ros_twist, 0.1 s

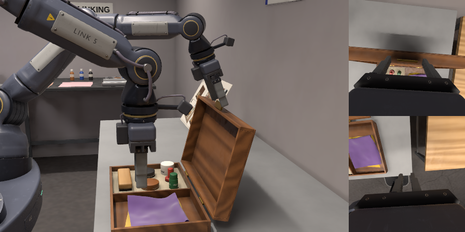R 426 -227 1074, 0 0 -100, 1 -100 0, 20. L 685 115 1162, 37 0 -93, 1 -100 0, 86. Base. Camera 372 -901 1366, 17 96 -24, 98 -17 1

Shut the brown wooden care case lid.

right_twist: {linear: {x: 0.000, y: 0.000, z: 0.000}, angular: {x: 0.00, y: 0.00, z: 0.00}}
right_gripper: {position: 0.020}
left_twist: {linear: {x: 0.002, y: -0.002, z: -0.018}, angular: {x: 0.00, y: 0.00, z: 0.00}}
left_gripper: {position: 0.086}
cmd_vel: {linear: {x: 0.000, y: 0.000}, angular: {z: 0.00}}
